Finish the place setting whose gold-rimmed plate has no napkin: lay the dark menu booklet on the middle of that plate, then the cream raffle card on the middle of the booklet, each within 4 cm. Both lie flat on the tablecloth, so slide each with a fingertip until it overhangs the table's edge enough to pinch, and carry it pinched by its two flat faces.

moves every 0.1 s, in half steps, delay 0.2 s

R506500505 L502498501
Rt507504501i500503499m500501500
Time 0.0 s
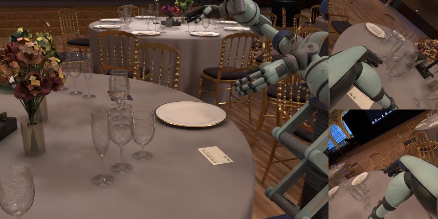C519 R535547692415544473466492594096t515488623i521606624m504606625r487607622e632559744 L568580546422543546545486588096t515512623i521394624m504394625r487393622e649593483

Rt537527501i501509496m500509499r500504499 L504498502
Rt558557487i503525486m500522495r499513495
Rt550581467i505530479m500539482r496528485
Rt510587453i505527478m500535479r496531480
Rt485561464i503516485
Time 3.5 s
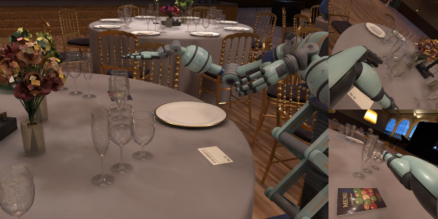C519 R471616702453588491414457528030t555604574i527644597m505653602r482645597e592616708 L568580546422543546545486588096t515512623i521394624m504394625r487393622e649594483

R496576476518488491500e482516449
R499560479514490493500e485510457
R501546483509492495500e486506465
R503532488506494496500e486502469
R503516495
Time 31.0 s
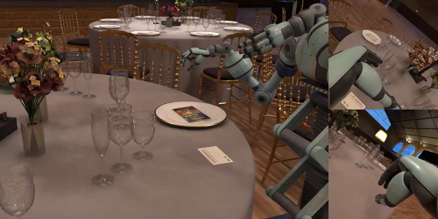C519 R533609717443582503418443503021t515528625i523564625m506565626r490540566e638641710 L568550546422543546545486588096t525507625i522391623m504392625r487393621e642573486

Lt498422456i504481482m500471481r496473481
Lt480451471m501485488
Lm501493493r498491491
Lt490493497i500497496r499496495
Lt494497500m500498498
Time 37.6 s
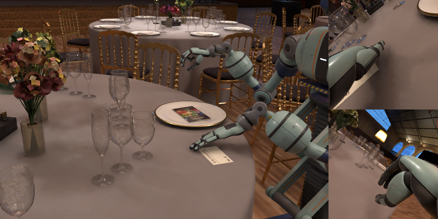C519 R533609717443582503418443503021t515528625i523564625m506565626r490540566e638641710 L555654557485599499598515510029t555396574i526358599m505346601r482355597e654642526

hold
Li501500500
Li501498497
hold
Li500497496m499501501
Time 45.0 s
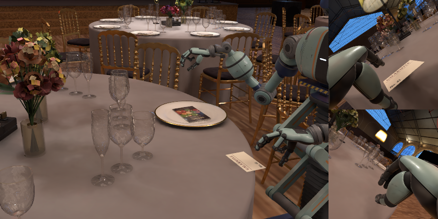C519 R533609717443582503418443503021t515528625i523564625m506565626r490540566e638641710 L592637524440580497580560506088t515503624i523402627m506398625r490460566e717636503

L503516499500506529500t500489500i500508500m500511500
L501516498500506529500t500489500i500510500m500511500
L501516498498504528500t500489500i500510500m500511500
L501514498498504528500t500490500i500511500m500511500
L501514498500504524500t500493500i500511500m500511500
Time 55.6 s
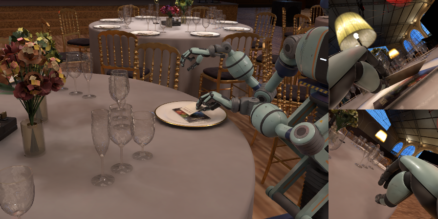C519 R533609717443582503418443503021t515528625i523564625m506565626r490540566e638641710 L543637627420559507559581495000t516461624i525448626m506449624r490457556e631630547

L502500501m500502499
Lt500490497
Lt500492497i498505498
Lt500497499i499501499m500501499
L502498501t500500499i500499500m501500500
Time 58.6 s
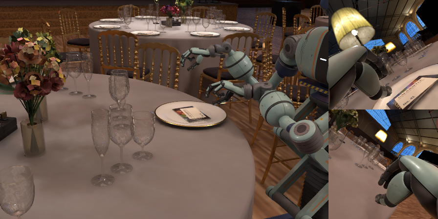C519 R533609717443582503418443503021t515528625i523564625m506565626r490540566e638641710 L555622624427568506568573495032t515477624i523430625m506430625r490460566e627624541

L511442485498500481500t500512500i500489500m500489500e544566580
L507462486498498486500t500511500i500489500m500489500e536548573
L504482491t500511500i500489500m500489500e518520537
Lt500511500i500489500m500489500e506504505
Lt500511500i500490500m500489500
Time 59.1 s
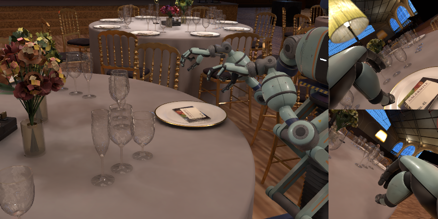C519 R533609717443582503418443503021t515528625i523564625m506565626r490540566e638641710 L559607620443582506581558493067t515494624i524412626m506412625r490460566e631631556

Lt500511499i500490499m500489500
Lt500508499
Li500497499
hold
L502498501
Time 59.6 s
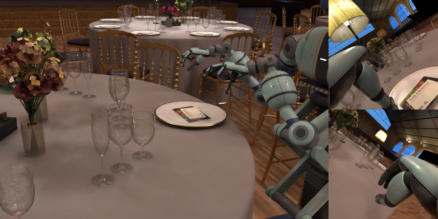C519 R533609717443582503418443503021t515528625i523564625m506565626r490540566e638641710 L559606620443582505582557494096t515512623i524396625m507394625r490460566e632631557

hold
hold
hold
hold
hold
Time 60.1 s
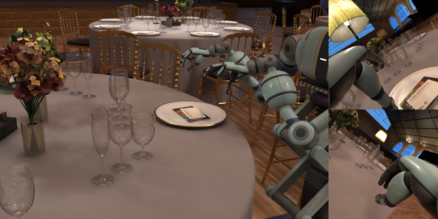C519 R533609717443582503418443503021t515528625i523564625m506565626r490540566e638641710 L559606620443582505582558494096t515513623i524394624m507394625r490460566e632631557

hold
hold
hold
hold
hold
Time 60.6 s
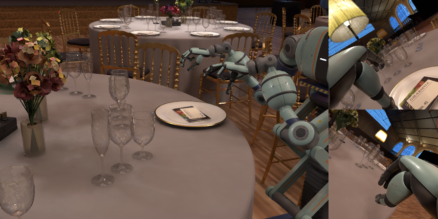C519 R533609717443582503418443503021t515528625i523564625m506565626r490540566e638641710 L559606620443582505582558494096t515513623i524394624m507394625r490460566e632631557

done
